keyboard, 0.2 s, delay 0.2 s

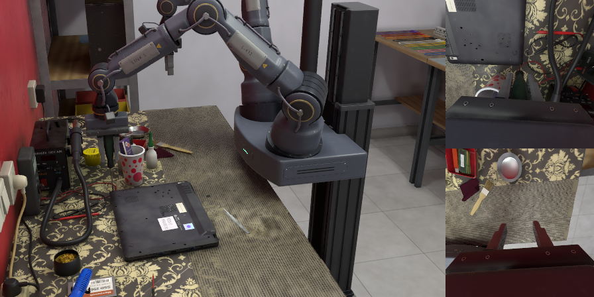R -186 514 1838, 0 100 0, -24 0 97, 50. L -306 619 1327, 0 100 0, -97 0 -24, 26. Base. Camera 747, 0 41 91, 100 -1 0

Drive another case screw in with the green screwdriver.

L> r2 x26
